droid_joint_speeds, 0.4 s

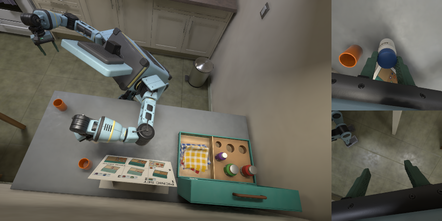R joints 138 71 -66 101 -67 113 -41, 461 -389 184, 3 24 -97, 99 -16 -1, 72. L joints 149 51 -85 93 -75 111 -51, 533 310 173, -1 1 -100, -99 10 1, 37. Torso joints 224. Base. Camera 469 692 1111, -36 -26 -90, -77 62 13

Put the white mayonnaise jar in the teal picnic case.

[0.00, 0.00, 0.00, 0.00, 0.00, 0.00, 0.00, 0.34, 0.00, 0.00, 0.00, 0.00, 0.00, 0.00, 0.00, 0.70, 0.000, -0.075, 0.104, 0.415]
